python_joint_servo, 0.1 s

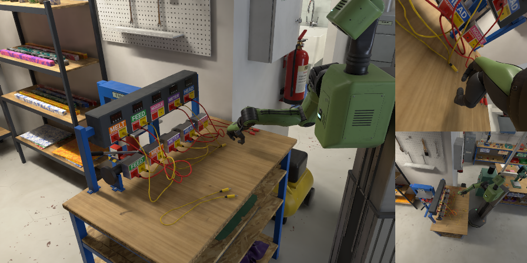R joints -11 42 121 -99 55, 361 -425 51, -21 -21 -96, 66 -75 2, 10, tips 18 29 106, 18 65 108, 6 44 74, -10 40 66. Torso joints 793. Base. Camera 494 965 855, 4 -88 -47, -100 -2 -3
arm.servo_j([-0.192, 0.726, 2.109, -1.729, 0.964])
arm.gripper.move(0.010)
arm.move_thumb(0.018, 0.029, 0.106)
arm.move_index(0.018, 0.065, 0.108)
arm.move_middle(0.006, 0.044, 0.074)
arm.move_ring(-0.010, 0.040, 0.066)
torso.move(0.793)
base.move(0.000, 0.000, 0.000)

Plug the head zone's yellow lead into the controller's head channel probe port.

arm.servo_j([-0.140, 0.696, 1.944, -1.591, 0.887])
arm.move_thumb(0.018, 0.030, 0.106)
arm.move_index(0.017, 0.065, 0.108)
